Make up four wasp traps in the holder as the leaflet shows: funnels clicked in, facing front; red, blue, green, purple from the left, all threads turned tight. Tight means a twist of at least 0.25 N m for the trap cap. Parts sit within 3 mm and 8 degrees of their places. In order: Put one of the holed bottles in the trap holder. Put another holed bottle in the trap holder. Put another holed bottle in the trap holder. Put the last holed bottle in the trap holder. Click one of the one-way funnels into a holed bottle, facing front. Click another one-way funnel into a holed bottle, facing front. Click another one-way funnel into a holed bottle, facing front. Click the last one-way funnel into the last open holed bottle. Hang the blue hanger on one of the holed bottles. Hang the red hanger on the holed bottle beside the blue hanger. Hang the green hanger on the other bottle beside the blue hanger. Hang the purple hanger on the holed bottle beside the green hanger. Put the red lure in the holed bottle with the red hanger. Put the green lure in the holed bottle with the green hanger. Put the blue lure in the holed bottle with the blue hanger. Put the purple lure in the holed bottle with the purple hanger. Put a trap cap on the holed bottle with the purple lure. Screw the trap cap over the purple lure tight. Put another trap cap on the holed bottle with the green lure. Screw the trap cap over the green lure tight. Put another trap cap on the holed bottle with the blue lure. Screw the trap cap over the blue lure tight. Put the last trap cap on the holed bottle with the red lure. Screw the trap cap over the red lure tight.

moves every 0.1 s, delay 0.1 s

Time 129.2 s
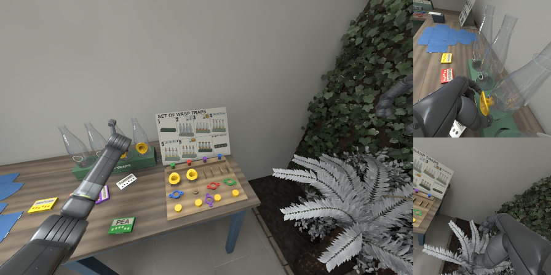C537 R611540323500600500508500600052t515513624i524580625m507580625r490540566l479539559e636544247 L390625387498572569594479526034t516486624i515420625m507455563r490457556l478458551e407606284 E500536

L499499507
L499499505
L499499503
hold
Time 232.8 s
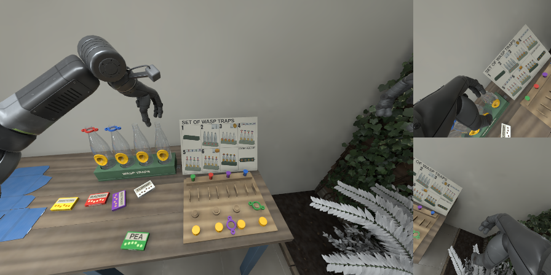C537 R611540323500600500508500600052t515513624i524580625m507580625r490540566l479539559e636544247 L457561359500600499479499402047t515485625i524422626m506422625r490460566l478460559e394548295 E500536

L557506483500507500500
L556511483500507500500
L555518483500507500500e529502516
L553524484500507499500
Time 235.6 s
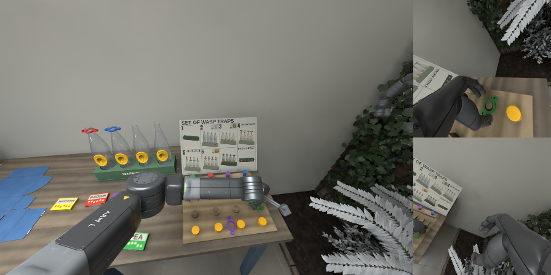C537 R610540323500600500508500600052t515513624i524580625m507580625r490540566l479539559e635544247 L555646332500600500434500425047t515485625i524422626m506422625r490460566l478460559e459588305 E500536

hold
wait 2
L498499500
hold
hold
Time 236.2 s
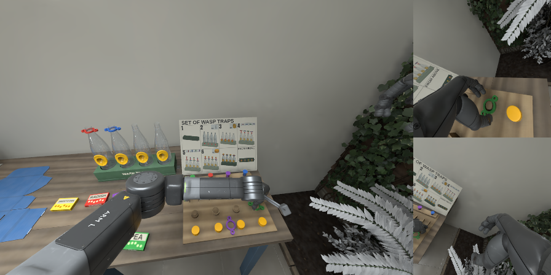C537 R610540323500600500508500600052t515513624i524580625m507580625r490540566l479539559e635544247 L555646332500600500434500425047t515485625i524422626m506422625r490460566l478460559e459588305 E500536

L499499499
hold
L499500499
L499506500e502508496
L499512500e503516492
L499517500e503518491
L499516500
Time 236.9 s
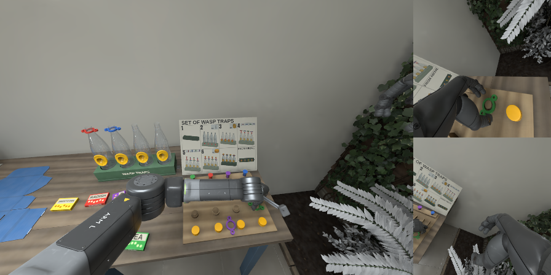C537 R610540323500600500508500600052t515513624i524580625m507580625r490540566l479539559e635544247 L554648332500600500434500425047t515485625i524422626m506422625r490460566l478460559e459591304 E500536

L499511500
hold
hold
Lt500497500i500503500m500502500
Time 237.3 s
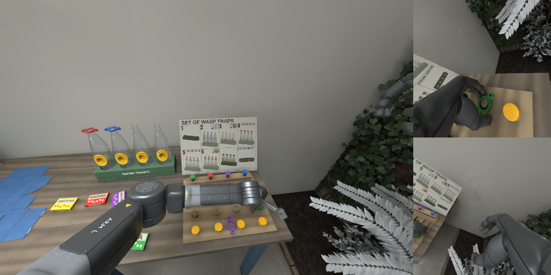C537 R610540323500600500508500600052t515513624i524580625m507580625r490540566l479539559e635544247 L554653332500600500434500425047t515485625i524422626m506422625r490460566l478460559e460594302 E500536

Lt500494500i500506500m500505500
hold
Lt500495500i500506500m500504501
Lt500496500m500504501
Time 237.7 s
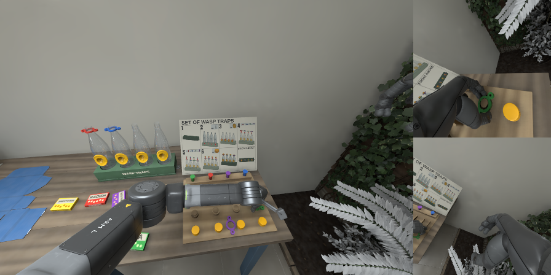C537 R610540323500600500508500600052t515513624i524580625m507580625r490540566l479539559e635544247 L554653332500600500434500425037t515479625i524428626m506426625r490460566l478460559e460594302 E500536

Lt500498500i500502500m500501500
Lt500494499i499503499m500502499r500500499l501500499
Lt501492498i499504499m500502498r500500497l501500497
hold
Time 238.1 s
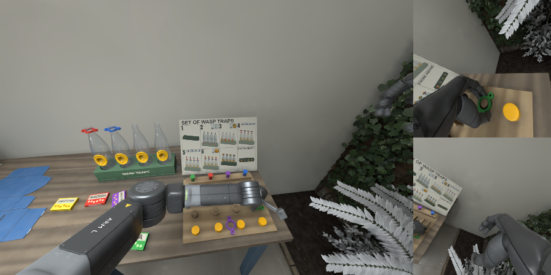C537 R610540323500600500508500600052t515513624i524580625m507580625r490540566l479539559e635544247 L554653332500600500434500425033t515478625i524430626m506428625r490460565l479460559e460594302 E500536

Lt501491498i499506499m500504499r500500497
Lr500500497l500500498
Ll501500498
Lr500500497l501499498
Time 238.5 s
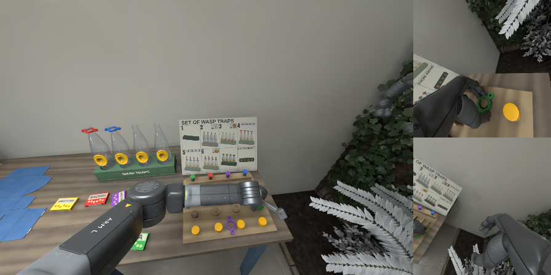C537 R610540323500600500508500600052t515513624i524580625m507580625r490540566l479539559e635544247 L554653332500600500434500425032t515477624i524430626m506429625r490460561l479460556e460594302 E500536

Lr500500497l500499498
L498491499500499500500
L497478500r500499498l500500498
L492463503500498500500
L483455507500497500500
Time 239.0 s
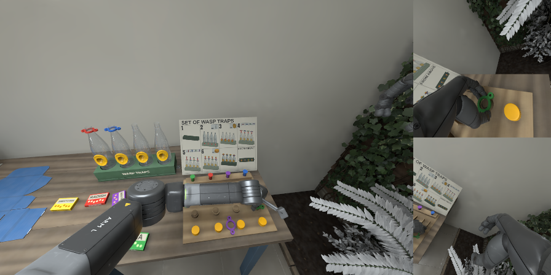C537 R610540323500600500508500600052t515513624i524580625m507580625r490540566l479539559e635544247 L554650332500600500435500424032t515477624i524430626m506429625r491460558l479459553e459593303 E500536

L474451510500496500500r499499499l500499499e478475514
L469449512500496500500
L468448513500496500500t500490498i500507499m500504499r499499499
L468449513500496500500t501488498m500505499r500499499
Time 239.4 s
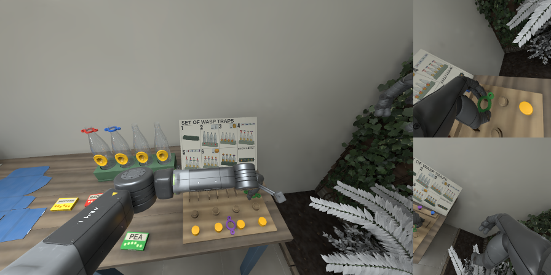C537 R610540323500600500508500600052t515513624i524580625m507580625r490540566l479539559e635544247 L546632336500600500438500422032t515477624i524430626m506429625r490459557l478459552e451584308 E500536

L468449513500496500500r500498499
L468450512500496501500e478472507
L468450513500496501500t501489498i498507498e479471506
L468449513500495500500t501492498i498506498m500503499e479472504
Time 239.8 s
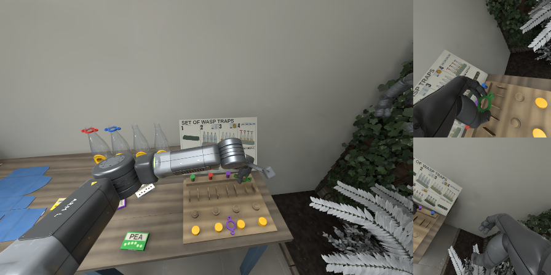C537 R610540323500600500508500600052t515513624i524580625m507580625r490540566l479539559e635544247 L534613341500600501442501418032t515476624i525430626m506429625r490457556l478459551e441575311 E500536

L468449513499495500500t501494499i499504499m500502499e481472503
L468449512499496500500r500501501l500500501
L467450513500496500500t501492498i500505499m500503499
L466451513500496500500
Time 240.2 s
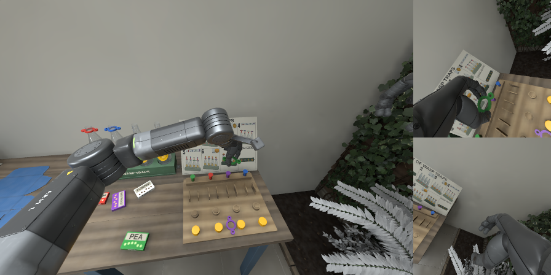C537 R611540323500600500508500600052t515513624i524580625m507580625r490540566l479539559e636544247 L523594346500600500447500415033t515477624i524430625m506429625r490457556l478458551e433564312 E500536

L463454515500495500500r500499500
L459458516500495500500t501492499l501500499
L454465518500495500500
L450473520500495500500
